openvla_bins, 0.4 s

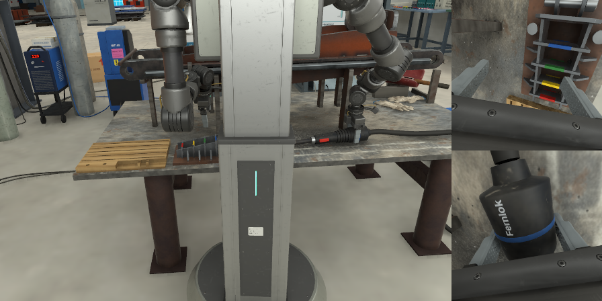R 594 -68 1625, 10 83 54, 10 54 -84, 73. L -82 -153 1531, 6 71 70, -7 71 -70, 110. Base. Camera 678, -4 -91 -42

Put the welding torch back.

128 130 129 128 127 129 232 128 128 128 128 128 128 254 128 128 128
